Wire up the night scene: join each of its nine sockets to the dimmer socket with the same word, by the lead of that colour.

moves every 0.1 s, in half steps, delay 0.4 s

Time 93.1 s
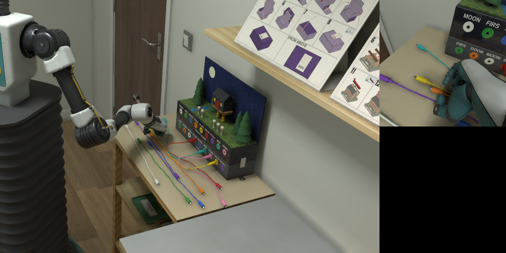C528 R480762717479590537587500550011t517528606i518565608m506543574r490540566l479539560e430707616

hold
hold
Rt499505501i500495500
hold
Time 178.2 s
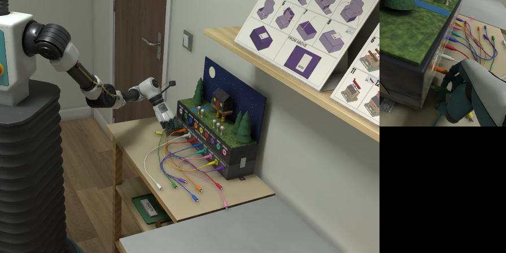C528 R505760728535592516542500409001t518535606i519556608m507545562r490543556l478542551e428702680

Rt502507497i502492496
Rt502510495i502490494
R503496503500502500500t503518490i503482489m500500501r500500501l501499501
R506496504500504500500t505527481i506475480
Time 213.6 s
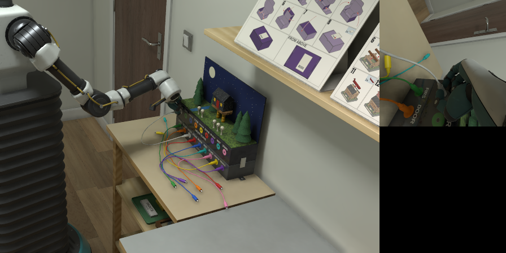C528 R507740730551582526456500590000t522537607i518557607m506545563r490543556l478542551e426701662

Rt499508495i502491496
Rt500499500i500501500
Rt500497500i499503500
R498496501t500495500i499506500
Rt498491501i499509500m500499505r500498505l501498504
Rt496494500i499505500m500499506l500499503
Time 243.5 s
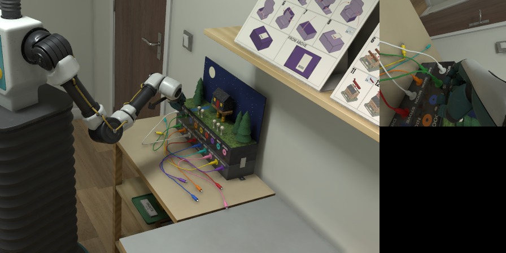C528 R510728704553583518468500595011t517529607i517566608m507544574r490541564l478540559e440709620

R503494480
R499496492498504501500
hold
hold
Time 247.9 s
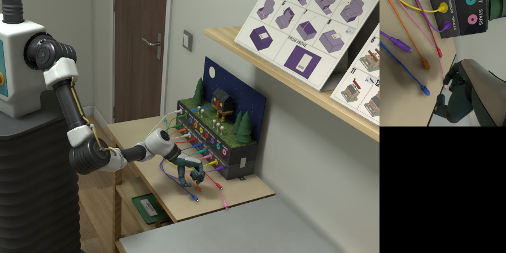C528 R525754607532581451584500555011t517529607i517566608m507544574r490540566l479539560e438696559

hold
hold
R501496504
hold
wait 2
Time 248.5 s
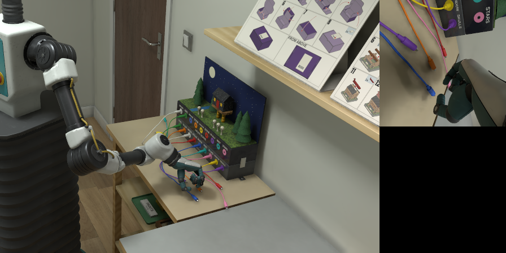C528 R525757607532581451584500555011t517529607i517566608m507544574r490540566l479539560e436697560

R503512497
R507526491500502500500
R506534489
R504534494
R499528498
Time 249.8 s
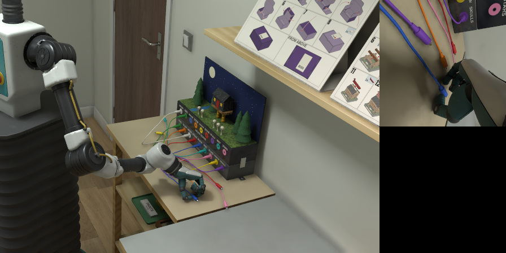C528 R527766605532581451584500554011t517529607i517566608m507544574r490540566l479539560e434702565

Ri500495500
Rt500502500i500495500
Rt500499500i500499500
Rt501501498i501498498m500500499r500500499l500500498
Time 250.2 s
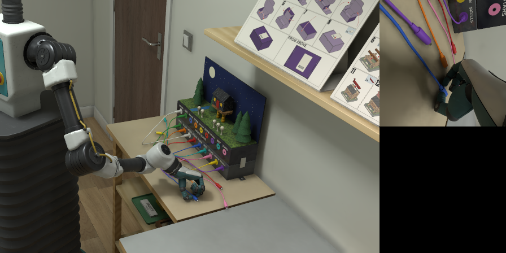C528 R526766605532581451584500554004t517533607i518560607m507544574r490540566l479539560e434702564

R500500500t501504497i501496497m500500497r500500497l500500497
Rt501505497l501500497
Rt500503499m500500497r500500497l501501497
Rt500504498m500500497r500500497
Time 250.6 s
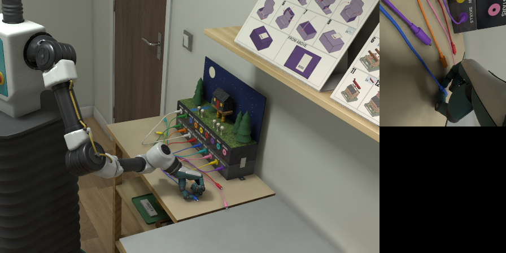C528 R527766605532581451584500554002t517533607i518557608m507544574r490540566l479539560e434702564

Rt500503499m500500497r500500497l500500498
Rt500504498m500500497r500500497l500500498
Rm500500497l500500498
Rt501505498i501494498m500500497r500501497l500501498
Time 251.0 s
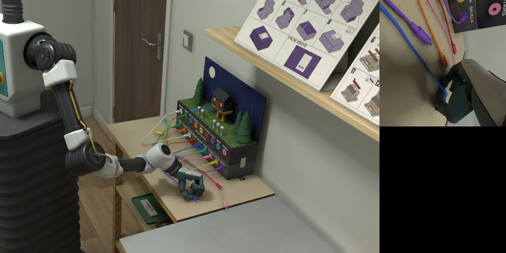C528 R527766605532581451584500554001t518534606i519557607m507544570r490540562l479540556e434702564

R500486504m500500497l500501498
R497464510
R496428519i501495498m500501498r499501499l500501499
R494394528t500503499i500497499r499502499
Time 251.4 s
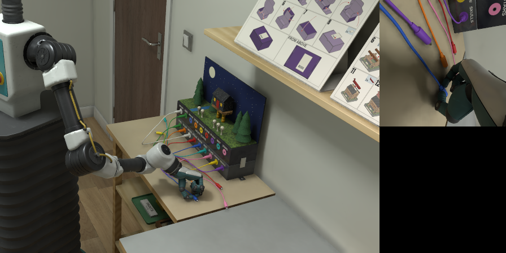C528 R527766605532581451584500554001t518534606i519557607m507544566r490540559l479540553e434702564

R492374540t500502499i500498499m500500501r500502500
R488372552i500497499r500501501l500499501
R484390575498498501500t500503498i501496498
R479420602498496501500t500504498
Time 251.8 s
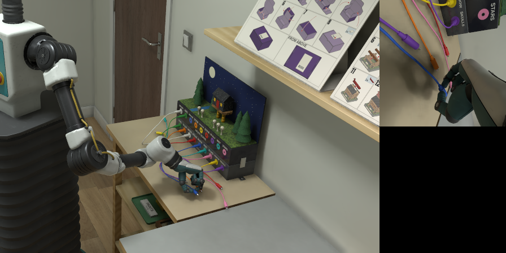C528 R526757607532581451584500554001t518534606i519557608m507545563r490541557l478541552e436699562

R473454624498482501500t500505498i501495497m500501499r500500499l501501499
R470480634500460500500t500504498i501496497
R472494629500440500500t500502499i500498498
R474498617500432500500i500497498m500499501r500500501l500499501
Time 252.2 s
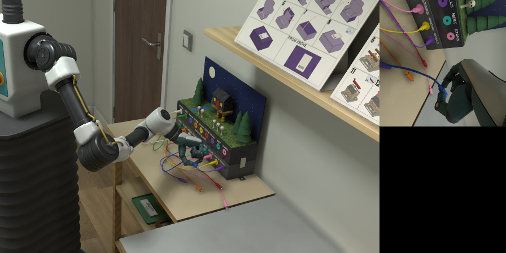C528 R524735618532581451583500555001t518534606i519557608m507544565r490542557l478541552e445691559

R475498608500428500500t500503499
R476500604502428499500i501496498l500500501
R478500603502428499500t500504498i501495498m500501499r500500499l500501499
R477500601502428499500t500505498
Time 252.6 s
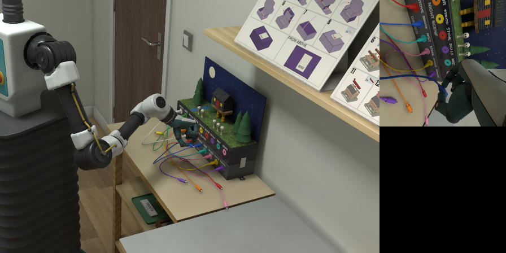C528 R519731644544581462564501577002t518534606i518557608m507545564r490542557l479542551e437709581

R476498604501426502500i501494497r500501498
R476500606501428502500m500500499
R477502612501430502500t501507497i501493496
R478508620501432502500
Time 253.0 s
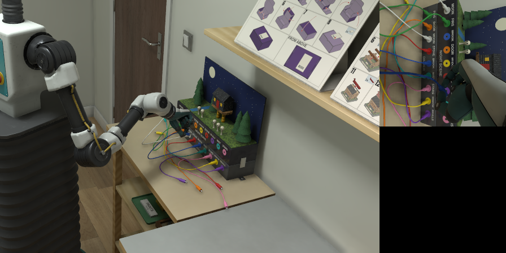C528 R516731666557581487521500598002t517534606i519557608m507545564r490542557l478542552e435712590

R486516613501446502500
R501532592501466502500
R513540561
R517536532502496499500
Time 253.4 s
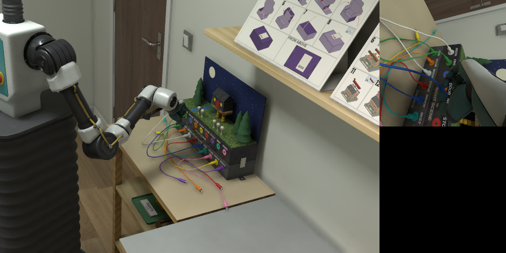C528 R512731689557581515473501596002t517534606i518557608m507545563r490543556l478542551e439712602

R511522513
R505508502t501506498i501494497
R500498500500500500500t501504499i501496498
Rt501503499m500500502r500499501l501499501
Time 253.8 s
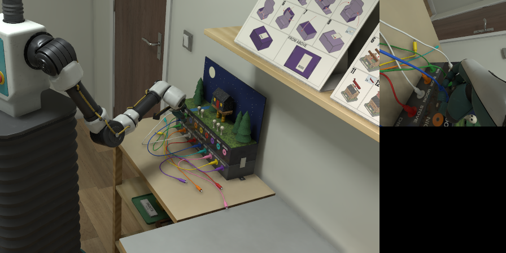C528 R513738706551582526454500589002t517534606i518557608m507545563r490543556l478542551e443709620

Rm500499503r500499502l501499502
Rr500499503
hold
hold
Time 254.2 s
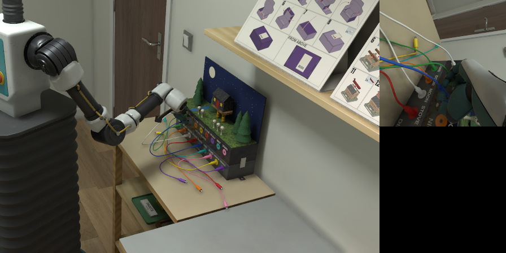C528 R514740707552581527454500589002t518534607i519557608m507545563r490543556l478542551e443709622

R497496497
hold
hold
hold
R500496504499498503500t500504498i501495498m500500502r500500501l500500501
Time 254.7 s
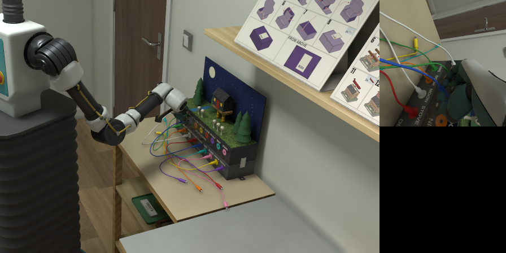C528 R514740707552581527454500589001t518534607i519557608m507544566r490542559l479541553e443709622

R503496507496496506500t500509495i501491495m500500501
R507494506t501514493i502487492r500500499l501500500
R508496503t502515492i503486491m500501498r499501498l500501498
R508496505t502516492m500500497r499501497
R509496507i502485490m500500497l500501498
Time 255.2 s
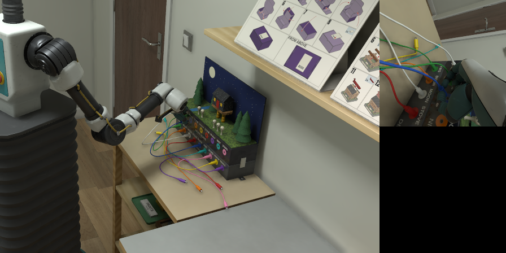C528 R514740707550582527453500588001t518534607i519557608m507544567r490542560l478541554e444708622

Rm500500498
Rt502517490i503484489r500500499
Rt502520488i504481487
Rt503523485i505479484
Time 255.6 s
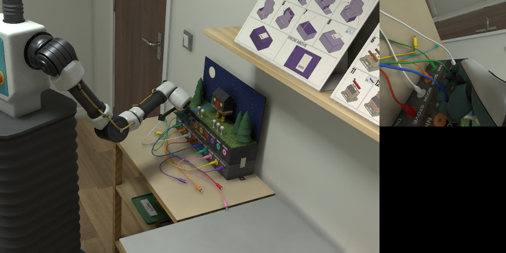C528 R516740708549583526452500588001t518534607i519557608m507544565r490543557l478542552e446707625

Rt503526482i505477482
R503496501t504529478i507474478
Rt504530476i507473476
R503496501
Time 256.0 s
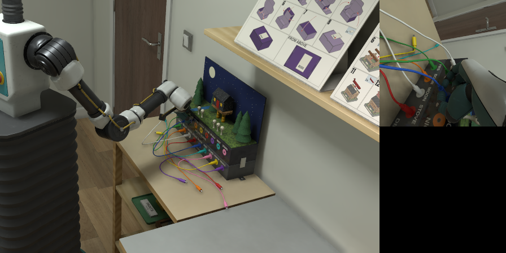C528 R516740708549583526452500588001t518534607i519556608m507545563r490543556l478542551e446706626

R505498502
R507498502
R508496503
R507496502
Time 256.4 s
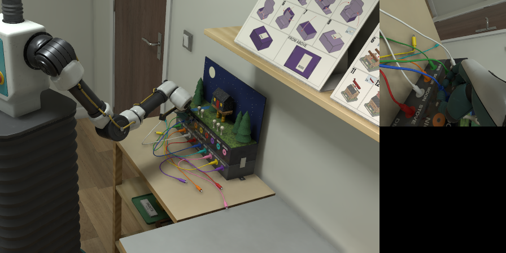C528 R517740709549583526452500588001t519535607i519557608m507545563r490543556l478542551e447706626

R507496502
hold
R507496502
hold
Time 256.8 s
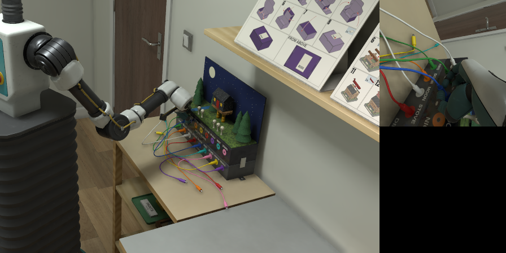C528 R517740709548583526452500588000t520535607i519557608m507545563r490543556l478542551e447705626

hold
R503496501
R500496500t501524483i505478483
R498498501500500500500t500509495i502491495
Rt500499500i500501500
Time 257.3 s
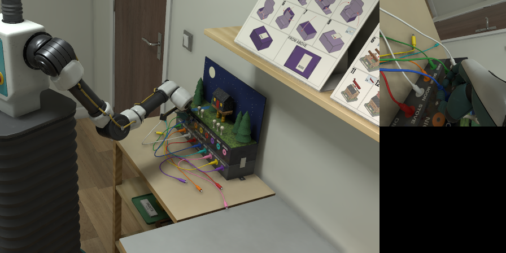C528 R517740709548583527452500588000t520535607i519557608m507545563r490543556l478542551e447705626

Rt500497500i499503500
Rt500495500i499506500
Rt499492500i499509500m500499505r500499502l501498502
Rt498495499i499506500m500500506r500498506l500499503
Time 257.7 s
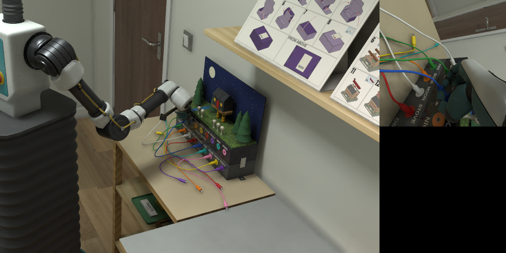C528 R517740709548583527452500588001t520535608i519557608m507545563r490543556l478542551e447706626

Rt498499499m500500506r500500505l501498506
R495492498m499500506r500500503l500499504
R489476489r500500502l500500503
R482458477500502500500m500500503r500500502l500500502
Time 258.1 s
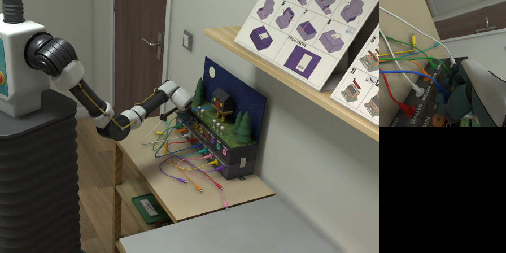C528 R517740709548583526452500588011t519528607i518564608m507544566r490542558l479541552e447705626

R479448440500508500500r500500502
R478450405500518500500m500500501r500500502
R483468378499534498500l501500501
R488486369499546498500r500499501
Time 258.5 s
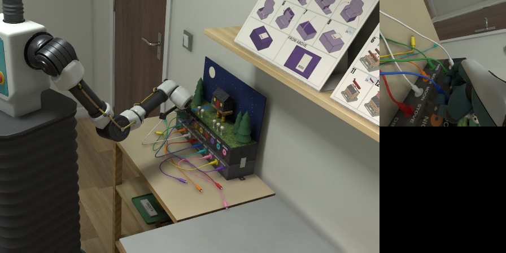C528 R516737708548583526452500588011t518529606i517566608m506544573r490541563l478540557e447706625

R495498369499554498500r500499501
R497500370499560498500
R495500371500564496500
R496504373500564496500
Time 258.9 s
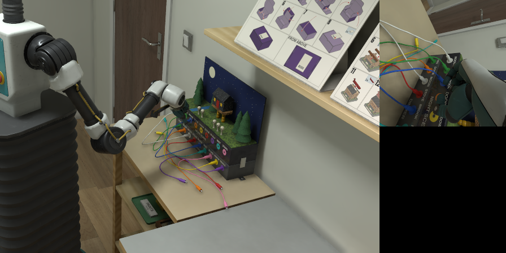C528 R513730688553583518467500594011t518529606i517566608m506544574r490541565l479539559e446709607

R497514377499562496500
R499532380499560496500
R503564398499558496500
R506592421499550498500
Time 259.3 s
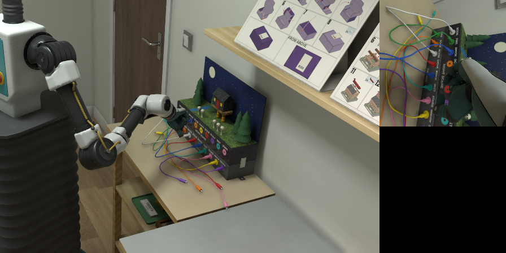C528 R512730662557582496507500600011t518529606i517566608m506544574r490540566l479539559e441706580

R505598453499534498500
R504590477497518499500
R503566492
R503546497
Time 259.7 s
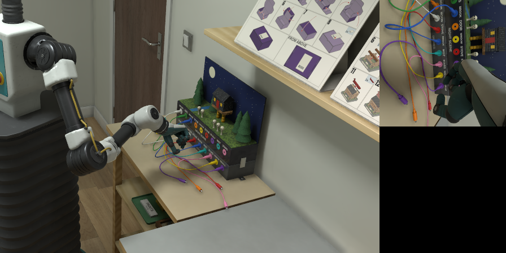C528 R512739639552581474545500589011t518529606i517566608m506544574r490540566l479539559e435700563

R501522497
hold
hold
hold
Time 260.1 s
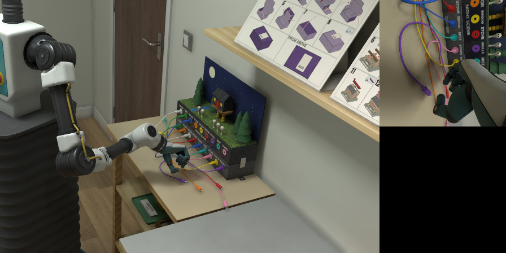C528 R513755633549581468555500584011t518529606i517566608m506544574r490540566l479539559e426707568

hold
hold
R500498504
R502498506
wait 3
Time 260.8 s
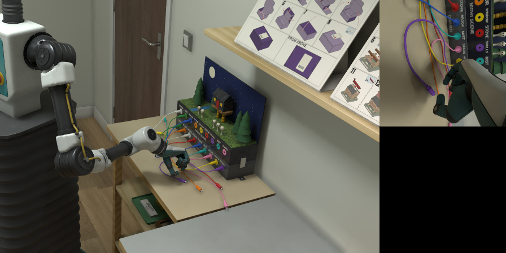C528 R513757633549581468555500584011t518529606i517566608m506544574r490540566l479539559e425708569

R505510496499496498500
R512524491499492498500
R513534489499492498500
R510534494
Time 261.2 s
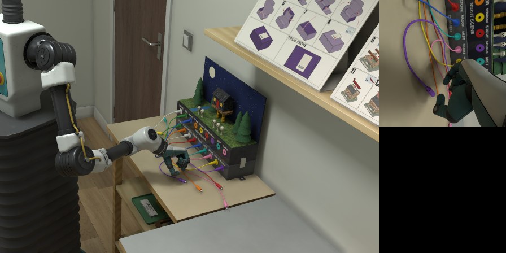C528 R513757633549581468555500584011t518529606i517566608m506544574r490540566l479539559e425708570

R504528499
R501520502
R499508503
hold
